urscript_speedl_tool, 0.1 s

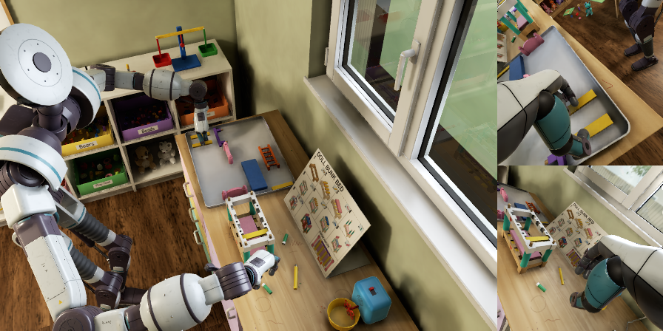R -16 1290 774, 9 99 12, 62 -15 77, 40, tips 22 28 153, 33 88 154, 9 88 154. L -307 1538 1731, -5 97 22, -20 -23 95, 34, tips 23 -20 140, 23 -94 141, 8 -55 93. Base. Camera 1564, -3 71 70, 100 5 0

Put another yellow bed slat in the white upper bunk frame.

speedl(in_tool([0.000, 0.000, 0.000, 0.00, 0.00, 0.00]), a=5) # right
rq_move(169) # right
set_thumb([0.000, 0.000, 0.000]) # right
set_index([0.000, 0.000, 0.000]) # right
set_middle([0.000, 0.000, 0.000]) # right
speedl(in_tool([0.002, -0.049, -0.034, 0.12, 0.01, -0.04]), a=5) # left
rq_move(178) # left
set_thumb([0.000, 0.000, 0.000]) # left
set_index([0.000, 0.000, 0.000]) # left
set_middle([0.000, 0.000, 0.000]) # left
set_base([0.000, 0.000, 0.00])
